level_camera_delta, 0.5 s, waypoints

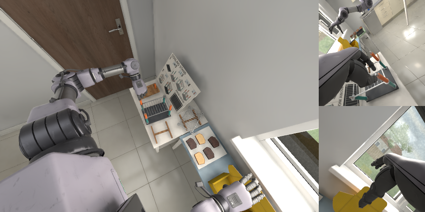R 339 594 -84, 65 74 16, 66 -65 37, 96, tips 15 -12 123, 26 105 124, 5 106 125, -16 106 122, -40 102 103. L -134 704 403, 1 100 -4, -42 4 91, 5, tips 13 -32 124, 22 -60 125, 5 -44 64, -12 -43 56, -28 -40 52. Base. Head 55 65. Camera 1722, 0 90 43, 100 0 0

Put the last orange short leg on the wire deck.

R500500500 L517491541501464501502t501502500i501498500m500500509r500502509l501502507 B500500500 E499500
